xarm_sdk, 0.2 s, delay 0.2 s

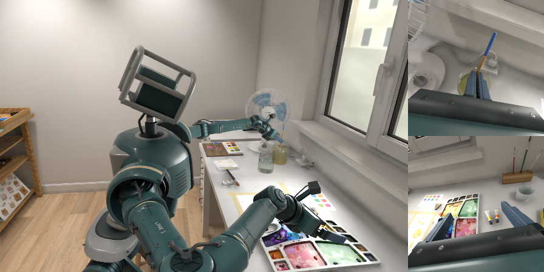R 534 -191 209, 81 30 -50, 34 -94 0, 110. L 616 634 137, 76 28 -59, 35 -94 0, 4. Base. Camera 222 -799 675, -3 94 -34, 100 4 2
right.set_servo_cartesian([534.2, -190.8, 208.9, -179.9, -59.7, 20.0])
right.set_gripper_position(850)
left.set_servo_cartesian([616.3, 634.0, 137.5, -179.9, -54.2, 20.3])
left.set_gripper_position(30)
base.move(0.0, 0.0, 0.0)

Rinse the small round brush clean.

right.set_servo_cartesian([533.7, -191.0, 208.7, -179.8, -59.8, 20.0])
left.set_servo_cartesian([611.8, 630.3, 222.1, -179.9, -54.2, 20.4])
left.set_gripper_position(0)
